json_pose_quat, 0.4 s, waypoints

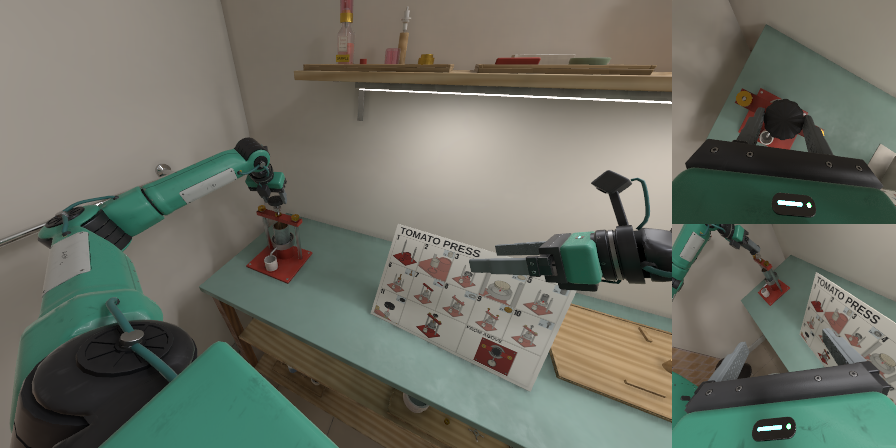R 510 -15 385, 13 81 -58, 91 -33 -25, 110. L 578 612 268, 39 20 -90, 45 -89 0, 56. Base. Camera 127 51 656, 67 45 -58, 56 -83 0
{"right": {"position": [0.510, -0.015, 0.385], "rotation": [0.349, -0.757, -0.464, -0.300], "gripper": 0.110}, "left": {"position": [0.578, 0.612, 0.268], "rotation": [0.051, -0.948, -0.226, -0.219], "gripper": 0.056}, "base": [0.000, 0.000, 0.000]}

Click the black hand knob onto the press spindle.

{"right": {"position": [0.510, -0.016, 0.385]}, "left": {"position": [0.578, 0.612, 0.259], "gripper": 0.046}}
